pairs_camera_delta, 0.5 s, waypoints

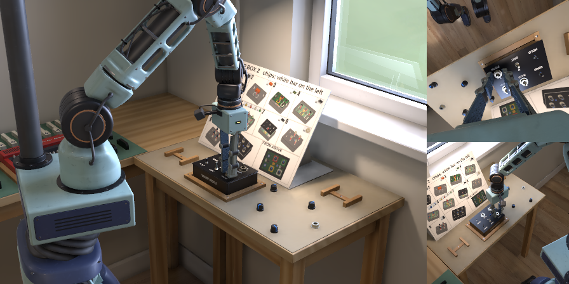R 43 71 1746, 1 91 41, -46 -36 81, 26. Base. Camera 1650, 0 -91 -41

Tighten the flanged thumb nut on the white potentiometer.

position x=+0 y=+0 z=+0 rotation rx=-0.1 ry=+6.9 rz=+3.1 grip=-14 | base forward=+0 left=+0 turn_left=+0.0
